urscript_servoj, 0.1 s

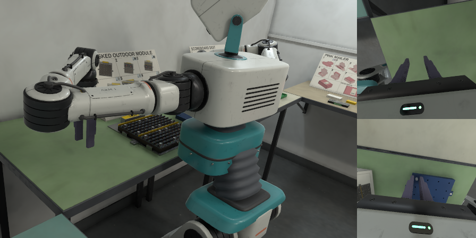R joints 110 54 -120 100 -81 75 -57, 467 -307 35, 0 -1 -100, -99 -14 0, 18. L joints 82 90 -74 133 96 -96 -38, 300 360 91, 0 0 -100, 99 14 0, 50. Torso joints 287. Base. Camera -501 755 551, 66 -65 -38, -66 -74 13
servoj([1.9237, 0.9467, -2.1009, 1.7451, -1.4086, 1.3081, -0.9902]) # right
rq_move(219) # right
servoj([1.4388, 1.5712, -1.2897, 2.3271, 1.6711, -1.6778, -0.6685]) # left
rq_move(156) # left
set_torso([0.287])
set_base([0.000, 0.000, 0.0000])

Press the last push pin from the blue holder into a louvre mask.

servoj([1.9229, 0.9448, -2.1003, 1.7438, -1.4078, 1.3080, -0.9898]) # right
rq_move(255) # right
set_base([0.000, 0.000, 0.0001])
